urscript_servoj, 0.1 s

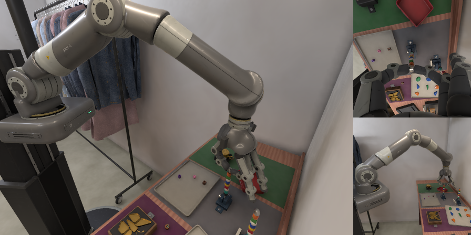R joints 7 54 -3 69 -15 67 21, 739 -109 1038, 0 0 -100, 63 -78 0, 8, tips 0 -18 157, 30 100 175, 0 13 160, -30 99 174. Torso joints 913. Base. Camera 588 -534 1431, -6 90 -42, 100 6 0
servoj([0.1265, 0.9436, -0.0586, 1.2009, -0.2632, 1.1741, 0.3737])
rq_move(242)
set_thumb([0.000, -0.018, 0.157])
set_index([0.030, 0.100, 0.175])
set_middle([0.000, 0.013, 0.160])
set_ring([-0.030, 0.099, 0.174])
set_torso([0.913])
set_base([0.000, 0.000, 0.0000])

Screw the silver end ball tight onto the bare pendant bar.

servoj([0.1223, 0.9445, -0.0654, 1.2000, -0.2571, 1.1746, 0.4054])
rq_move(244)
set_thumb([0.000, -0.019, 0.157])
set_middle([0.000, 0.014, 0.160])
set_ring([-0.030, 0.101, 0.173])
set_base([0.000, 0.000, -0.0002])
